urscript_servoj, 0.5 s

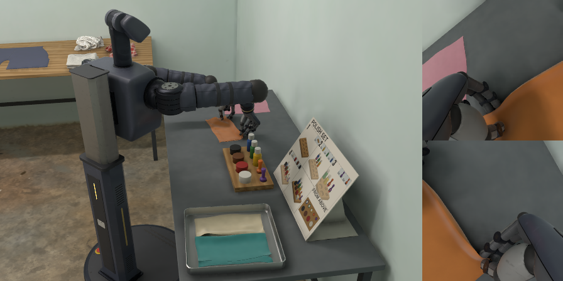R joints 91 43 -118 89 79 -54 68, 557 -230 23, -37 17 -91, 89 -22 -40, 0, tips 17 34 123, 25 46 124, 6 43 124, -10 43 56, -22 42 51. L joints 71 4 -86 55 60 -54 25, 646 -54 18, -10 8 -99, -84 53 13, 19, tips 15 -30 124, 23 -64 125, 6 -64 125, -10 -40 66, -21 -39 59. Torso joints 668. Base. Camera -996 -1266 1070, 68 54 -50, 62 -79 -1
servoj([1.5923, 0.7470, -2.0620, 1.5516, 1.3827, -0.9349, 1.1925]) # right
rq_move(255) # right
set_thumb([0.017, 0.034, 0.123]) # right
set_index([0.025, 0.046, 0.124]) # right
set_middle([0.006, 0.043, 0.124]) # right
set_ring([-0.010, 0.043, 0.056]) # right
set_little([-0.022, 0.042, 0.051]) # right
servoj([1.2324, 0.0658, -1.5061, 0.9599, 1.0420, -0.9366, 0.4300]) # left
rq_move(206) # left
set_thumb([0.015, -0.030, 0.124]) # left
set_index([0.023, -0.064, 0.125]) # left
set_middle([0.006, -0.064, 0.125]) # left
set_ring([-0.010, -0.040, 0.066]) # left
set_little([-0.021, -0.039, 0.059]) # left
set_torso([0.668])
set_base([0.000, 0.000, 0.0000])

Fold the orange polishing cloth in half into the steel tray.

servoj([1.5923, 0.7473, -2.0618, 1.5515, 1.3833, -0.9347, 1.1917]) # right
set_thumb([0.017, 0.051, 0.117]) # right
set_index([0.021, 0.038, 0.121]) # right
set_middle([0.005, 0.038, 0.120]) # right
set_little([-0.022, 0.041, 0.051]) # right
servoj([1.2026, 0.1563, -1.5275, 1.1346, 0.8767, -0.8634, 0.5897]) # left
rq_move(186) # left
set_thumb([0.015, -0.026, 0.124]) # left
set_index([0.023, -0.067, 0.125]) # left
set_middle([0.006, -0.068, 0.125]) # left
set_ring([-0.010, -0.040, 0.065]) # left
set_base([0.000, 0.000, 0.0003])
